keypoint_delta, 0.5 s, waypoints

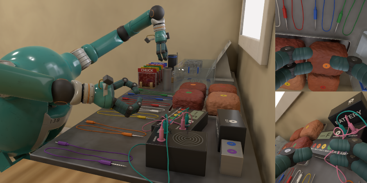R 7 200 683, 95 15 28, 14 61 -78, 22, tips 0 -20 129, 12 19 130, -12 19 130. L 134 146 1140, 17 98 -11, 32 5 95, 22, tips 0 20 130, 12 -19 131, -12 -19 131. Base. Camera 346, 0 26 97, 100 1 0

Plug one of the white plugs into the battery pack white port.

R512492483465511555474527559t500499500i500500500m500501500 L500500500499500495502501504t500500500i500500500m500500500 B500500500
